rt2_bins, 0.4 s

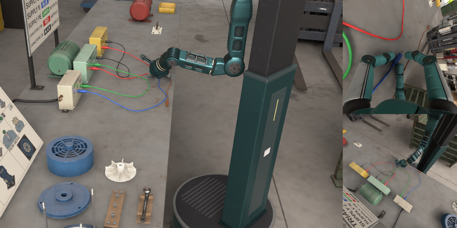R 429 76 22, 57 -62 -53, -46 -78 42, 27, tips 0 -22 153, 19 11 153, -19 11 153. Base. Camera -839 1387 815, 58 -65 -49, -72 -69 5

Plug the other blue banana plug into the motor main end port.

0 128 128 124 128 128 128 233 128 135 128 122 125 128 134 125 128 128 128 128
